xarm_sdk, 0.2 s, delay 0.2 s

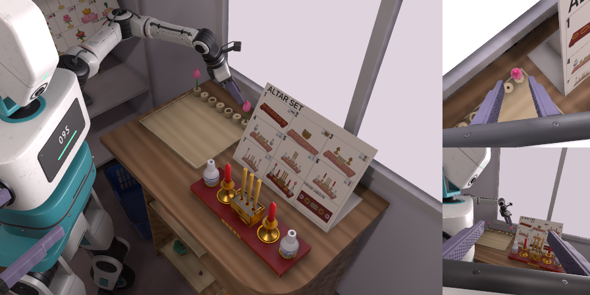R 221 -259 481, 37 93 -7, 93 -38 -4, 128. L 489 528 168, 42 16 -90, 35 -94 -1, 49. Camera 629 -614 1089, -12 68 -72, 98 18 0
right.set_servo_cartesian([221.2, -259.1, 480.6, -148.5, -85.3, 36.4])
right.set_gripper_position(850)
left.set_servo_cartesian([489.3, 528.1, 167.9, -179.5, -26.5, 20.2])
left.set_gripper_position(326)

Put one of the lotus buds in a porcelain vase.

left.set_servo_cartesian([507.3, 533.8, 132.9, -180.2, -26.4, 20.4])
